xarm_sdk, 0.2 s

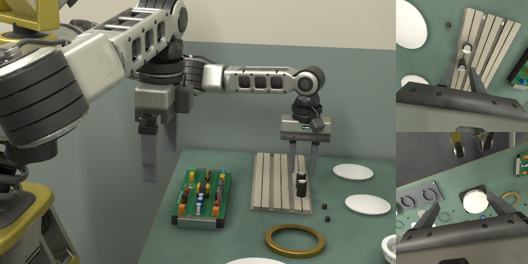R 313 -137 1070, 0 0 -100, 0 100 0, 110. L 517 386 863, 0 0 -100, -100 -8 0, 35. Base. Camera 527 -961 1411, -18 93 -33, 98 20 2
right.set_servo_cartesian([312.6, -137.4, 1069.7, -180.0, 0.0, 180.0])
right.set_gripper_position(850)
left.set_servo_cartesian([516.8, 385.7, 863.2, -179.9, 0.1, -85.3])
left.set_gripper_position(272)
base.move(0.0, 0.0, 0.0)

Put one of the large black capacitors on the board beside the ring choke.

left.set_servo_cartesian([516.8, 385.7, 850.2, -179.9, 0.0, -85.3])
